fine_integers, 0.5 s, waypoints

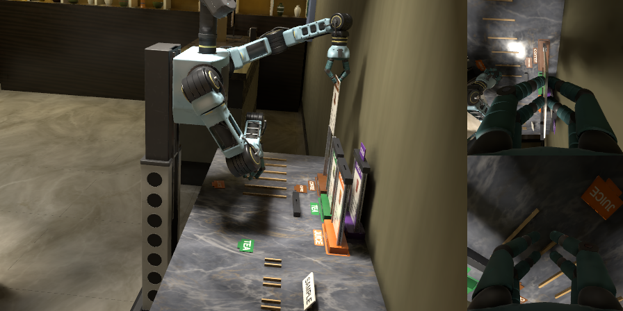R 229 79 67, 0 0 -100, -74 68 0, 14, tips 18 -15 131, 19 15 131, -19 15 131, -19 -15 132. L 529 229 438, 3 -8 -100, 100 4 3, 0, tips 18 8 129, 19 -6 129, -19 -7 129, -19 8 129. Base. Camera 326 -1701 782, -9 94 -34, 99 11 5
22920,7890,6661,-12640,28717,49,1353,1816,-1486,13134,1857,1487,13105,-1857,1509,13125,-1857,-1517,13162,52910,22921,43764,21245,22057,-545,0,1848,825,12873,1857,-614,12861,-1857,-653,12892,-1857,766,12946,0,0,0

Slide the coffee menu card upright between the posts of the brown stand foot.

23008,7968,6625,-12644,28722,40,1390,1820,-1422,13109,1857,1544,13090,-1857,1548,13103,-1857,-1540,13151,53041,23007,43839,21249,22074,-582,0,1852,270,12626,1857,220,12486,-1857,324,12460,-1857,-415,12359,-4,6,0
